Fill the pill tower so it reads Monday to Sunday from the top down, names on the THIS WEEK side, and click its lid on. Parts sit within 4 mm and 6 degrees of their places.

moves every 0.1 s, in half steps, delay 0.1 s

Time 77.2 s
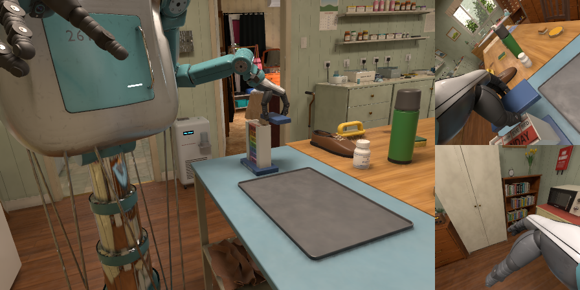C518 R463494323565571473462500407096t515488623i521606624m504606625e401444305 L543551491502600501405502468048t515484625i521422625m504421625e450510507

L451502520t504465490
L474502510
hold
L498500499
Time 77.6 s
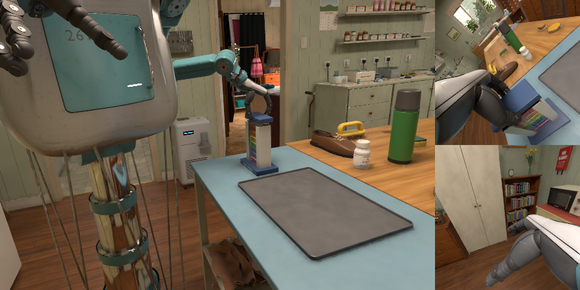C518 R463494323565571473462500407096t515488623i521606624m504606625e401444305 L531551496503600501405503469047t515484625i521422625m504421625e436503507

hold
hold
L498504499498500499500
L497510501494500498500
L497512501
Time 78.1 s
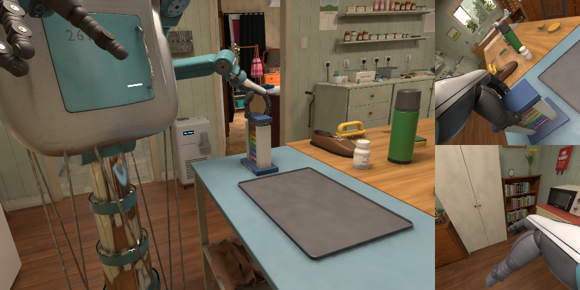C518 R463494323565571473462500407096t515488623i521606624m504606625e401444305 L531551496503600500405503469047t515484625i521422625m504421625e435503507

L498512499
L501514498
L500516500
L500518500
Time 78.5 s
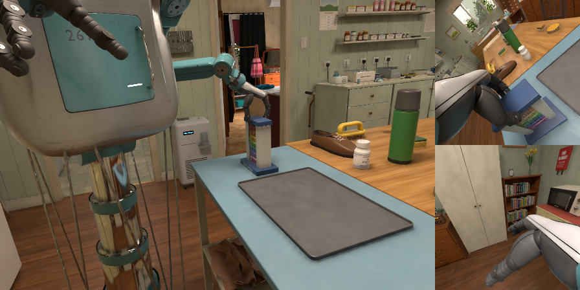C518 R463494323565571473462500407096t515488623i521606624m504606625e401444305 L531554496503600498405502469047t515484625i521422625m504421625e435504506

L500520500
L500520500
L500524500
L500524500
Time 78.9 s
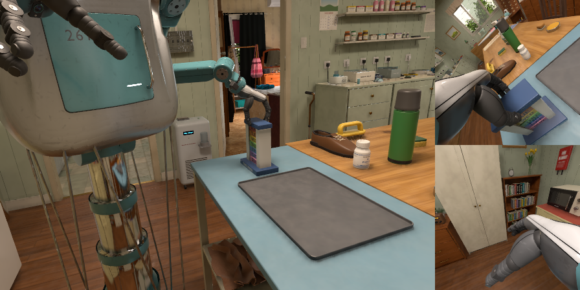C518 R462494322565571474462500407096t515488623i521606624m504606625e401444305 L531556496504600498405503469047t515484625i521422625m504421625e435505505

hold
L498512499
L498502499
L498496499
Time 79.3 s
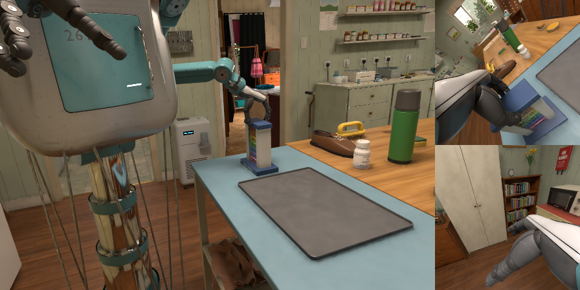C518 R462494322565571474462500407096t515488623i521606624m504606625e401444305 L531557496504600499405503469047t515484624i521422625m504421625e434505504

L498490499
hold
L500492500
hold
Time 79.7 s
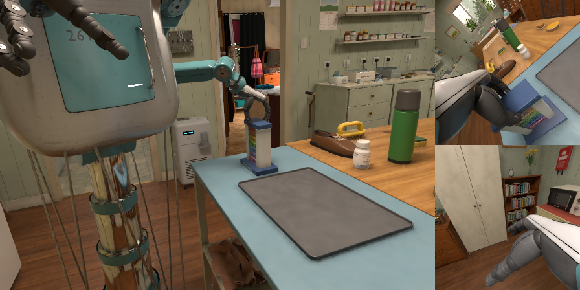C518 R463494323565571473462500407096t515488623i521606624m504606625e401444305 L531556496503600498405502469048t515484625i521422625m504421625e434504505

hold
L500496500t501482497i500512498m500506499
Lt500499500i500501500m500501500
L500482500t500501500i500499500m500499500
L500462500
L498436499502502501500i500499500m500499500
L498418499502504501500t500505500i500496500m500496500
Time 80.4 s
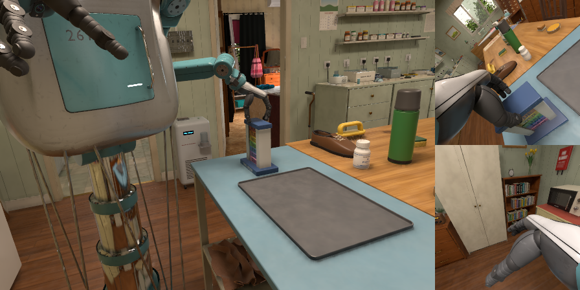C518 R463494323565571473462500407096t515488623i521606624m504606625e401444305 L531552496504600498405503469050t515486625i521421625m504420625e435503506

L500412500502506501500t500510500i500490500m500490500e517460545
L501438503t500513500i500486500m500486500
L501474503t500511500m500489500
Li500496500m500495500
